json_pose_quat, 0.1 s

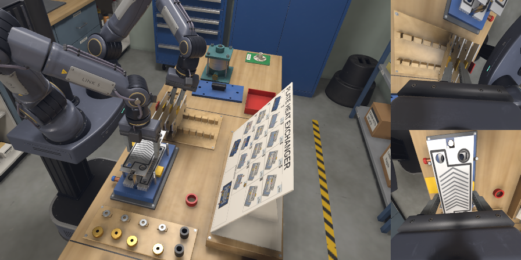R 391 -217 126, 0 0 -100, 100 0 0, 79. L 420 35 147, -25 -8 -96, -93 -25 26, 16. Base. Camera 668 -753 756, -15 72 -67, 97 24 4
{"right": {"position": [0.391, -0.217, 0.126], "rotation": [0.000, -0.706, -0.709, -0.001], "gripper": 0.079}, "left": {"position": [0.420, 0.035, 0.147], "rotation": [0.108, 0.787, -0.602, -0.077], "gripper": 0.016}, "base": [0.000, 0.000, 0.000]}

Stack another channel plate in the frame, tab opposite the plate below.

{"right": {"position": [0.391, -0.216, 0.126], "rotation": [0.000, -0.707, -0.707, -0.001], "gripper": 0.069}, "left": {"position": [0.425, 0.041, 0.140], "rotation": [0.031, 0.735, -0.677, -0.029]}}
